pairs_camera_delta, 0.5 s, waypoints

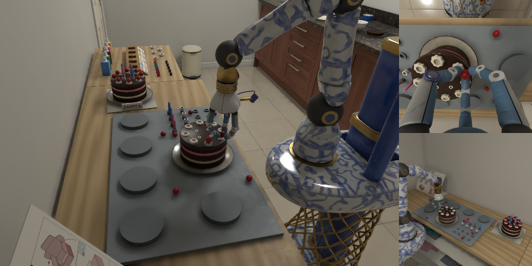R 74 1 920, -2 84 55, -29 52 -80, 15, tips 0 -16 146, 13 8 146, -14 8 146. Base. Camera 645, 2 -84 -55

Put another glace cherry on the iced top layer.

position x=-6 y=+1 z=+21 rotation rx=+0.4 ry=-0.2 rz=+0.3 grip=-15 thumb thumb_x=+0 thumb_y=+1 thumb_z=-1 index index_x=-2 index_y=-1 index_z=-1 middle middle_x=+2 middle_y=-1 middle_z=-1 | base forward=+0 left=+0 turn_left=+0.0
